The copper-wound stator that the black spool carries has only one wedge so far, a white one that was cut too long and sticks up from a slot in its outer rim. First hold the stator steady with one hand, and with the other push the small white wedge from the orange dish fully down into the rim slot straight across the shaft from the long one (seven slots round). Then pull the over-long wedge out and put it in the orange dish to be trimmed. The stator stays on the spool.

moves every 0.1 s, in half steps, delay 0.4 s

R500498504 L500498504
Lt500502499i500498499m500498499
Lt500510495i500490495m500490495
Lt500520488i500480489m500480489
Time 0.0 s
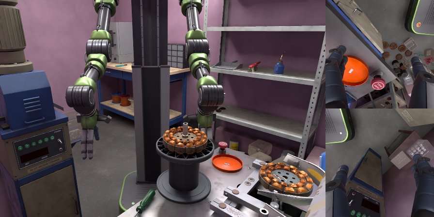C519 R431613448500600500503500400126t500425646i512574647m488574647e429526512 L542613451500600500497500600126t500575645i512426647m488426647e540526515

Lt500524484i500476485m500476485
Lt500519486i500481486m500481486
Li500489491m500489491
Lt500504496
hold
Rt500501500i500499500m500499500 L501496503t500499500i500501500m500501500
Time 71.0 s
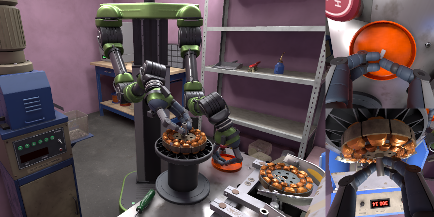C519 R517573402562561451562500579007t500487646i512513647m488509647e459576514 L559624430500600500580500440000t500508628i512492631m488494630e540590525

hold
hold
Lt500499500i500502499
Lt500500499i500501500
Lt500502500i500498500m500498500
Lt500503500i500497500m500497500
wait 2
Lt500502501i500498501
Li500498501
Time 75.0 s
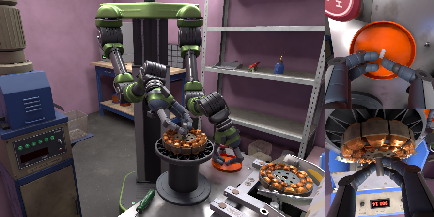C519 R517573401562561451562500579007t500486646i512512647m488509646e459576514 L559623430500600500580500440003t500511629i512490631m488492629e541590525

Lm500499500
Lt500501501
hold
Lt500503501i500498500m500499500
L498500503t500505501i500496500m500497500
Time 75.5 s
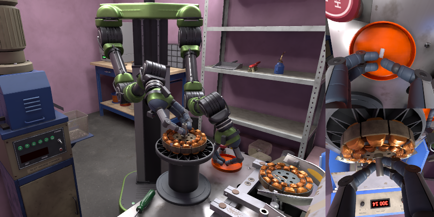C519 R517573401562561451562500579008t500486646i512512647m488509646e459576514 L559624430500600500580500440003t500510629i512490631m488491630e541590525

L497498501t500505501
L497494501t500505502i500496500
L497490501t500504502i500499500
L501486503500490500500
L503484502500474500500i500501500
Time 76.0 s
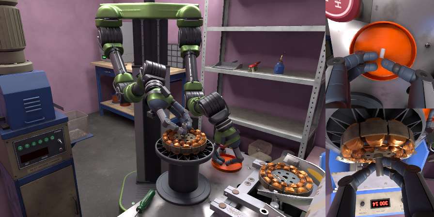C519 R517573401562561451562500579008t500486646i512512647m488509646e459576514 L559624431500600500580500440006t500512628i512488631m488489630e541590525

L503488502498472499500t500499499
Rt500508497i500496499m500498499 L501496503498480499500t500498499i500501500
L500504504
L500506504m500499501
L498506503
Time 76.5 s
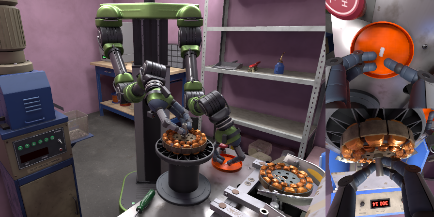C519 R517573401562561451562500579008t500486646i512512647m488509646e459576514 L559622430499600500584501446012t500516630i512486631m488488630e540589524

hold
hold
hold
L500498504
L500498507
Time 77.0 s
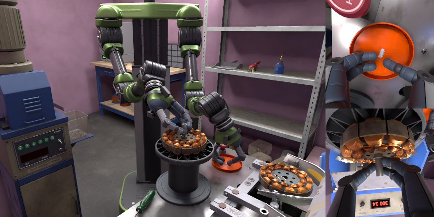C519 R517573401562561451562501579008t500486646i512512647m488509646e459576514 L559623430500600500588500452010t500514629i512487631m488487631e540588523

L500500507
L500502504
hold
hold
Lt500501501
R499498506
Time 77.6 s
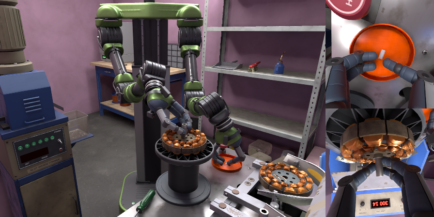C519 R517573401562561451562501579008t500486646i512512647m488509646e459576514 L560623431500600500588500452010t500514629i512487631m488487631e540589524

hold
Lt500501502
Lt500496501i500505500m500505500
hold
Lt500495501i500505500m500505500
Lt500496501i500505500m500506500
Li500502500m500502500
Lt500499499i500502499m500502499
Lt500498498i500503498m500502498
hold
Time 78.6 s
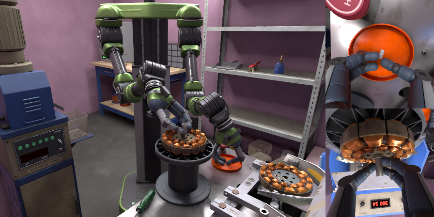C519 R517573401562561451562501579008t500485646i512512647m488509646e459576514 L560623431500600499588500452002t500510629i512491631m488491631e540589524

Lt500497499i500504498m500502499
Rt500509496i500497499m500499500
hold
hold
L498496503
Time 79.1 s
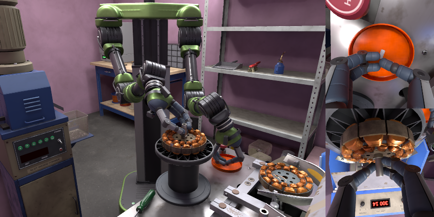C519 R517573401562561451562501579008t500485646i512512647m488509646e459576514 L560624431500600500588500452000t500508629i512492631m488495630e540589524

L498490503
L498484503
L498476503500500500500
L498470503
L498466503
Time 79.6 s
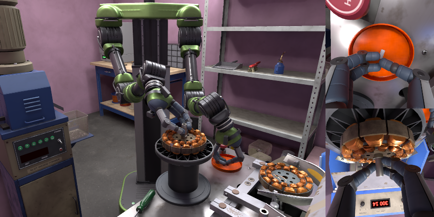C519 R517573401562561451562500579008t500486646i512512647m488509647e459576514 L560623431500600500588500452000t500507629i512492631m488496629e540589524

L498474503
hold
hold
hold
hold
